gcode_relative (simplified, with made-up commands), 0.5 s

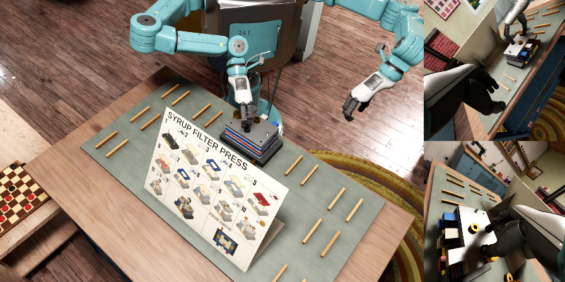R 536 -97 132, 21 0 -98, 98 -2 21, 50, tips 18 15 125, 24 80 125, 7 81 125. L 620 219 210, 0 0 -100, -41 91 0, 34, tips 15 -22 124, 21 -71 125, 4 -71 125. Base. Camera 1297 -248 1012, -61 3 -79, 10 99 -3

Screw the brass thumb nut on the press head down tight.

T1 G91 G1 X-2.3 Y-1.2 Z16.6 A0.2 B0.5 C6.4 S37.4
T1 M100 (thumb) 0.1 8.9 -0.6
T1 M100 (index) -1.0 -6.8 0.0
T1 M100 (middle) 0.0 -5.7 0.0
T2 G91 G1 X0.0 Y0.0 Z0.0 A0.0 B0.0 C0.0 S34.0
